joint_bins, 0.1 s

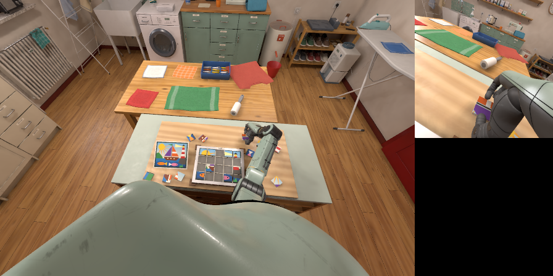R joints -17 28 64 30 -65 -28, 660 302 52, -17 19 -97, 73 68 0, 24, tips 23 27 129, 23 85 131, 8 53 76, -13 51 68. Torso joints 723. Base. Head 46 55. Camera 80 52 892, 39 41 -82, 72 -69 0

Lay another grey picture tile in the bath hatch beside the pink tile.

123 116 148 115 131 154 19 128 128 128 128 128 128 128 128 128 128 128 128 128 128 128 128 128 128
